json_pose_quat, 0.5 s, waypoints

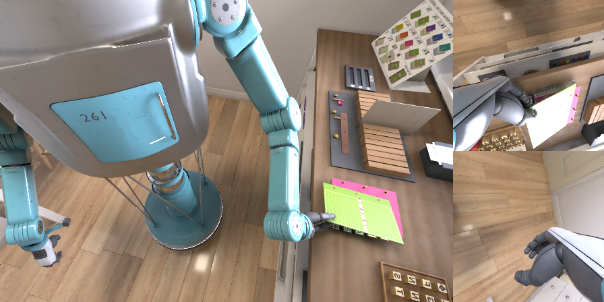R 145 -444 619, -51 -21 -84, 86 -24 -46, 40, tips 15 19 125, 21 74 125, 4 75 126. L 415 450 843, 7 99 -11, -9 12 99, 0, tips 16 -41 124, 21 -52 125, 5 -51 125. Base. Camera 477 107 1464, -52 18 -84, 33 94 0
{"right": {"position": [0.145, -0.444, 0.619], "rotation": [0.086, -0.738, -0.612, 0.272], "gripper": 0.040, "thumb": [0.015, 0.019, 0.125], "index": [0.021, 0.074, 0.125], "middle": [0.004, 0.075, 0.126]}, "left": {"position": [0.415, 0.450, 0.843], "rotation": [0.055, -0.010, 0.745, 0.664], "gripper": 0.000, "thumb": [0.016, -0.041, 0.124], "index": [0.021, -0.052, 0.125], "middle": [0.005, -0.051, 0.125]}, "base": [0.000, 0.000, 0.000]}

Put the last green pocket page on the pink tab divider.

{"right": {"position": [0.144, -0.444, 0.619], "gripper": 0.041, "index": [0.021, 0.074, 0.126]}, "left": {"position": [0.411, 0.496, 0.852], "rotation": [0.020, -0.016, 0.737, 0.676], "thumb": [0.016, -0.063, 0.114], "index": [0.020, -0.039, 0.119], "middle": [0.004, -0.042, 0.120]}}
